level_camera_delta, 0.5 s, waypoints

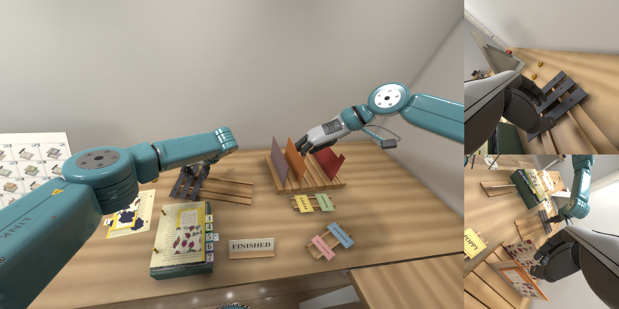R 243 359 389, -2 94 34, -99 2 -13, 12, tips 15 33 125, 21 60 126, 4 61 126. L -130 490 399, -3 100 1, 98 3 -18, 34, tips 15 -22 124, 21 -71 126, 4 -72 126. Base. Head -7 44. Camera 550, 0 69 72, 100 0 0

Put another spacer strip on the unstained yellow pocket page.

R500500500500500500501t500500500i500500500m500500500 L509532497500499500500t500501500m500500500 B500500500
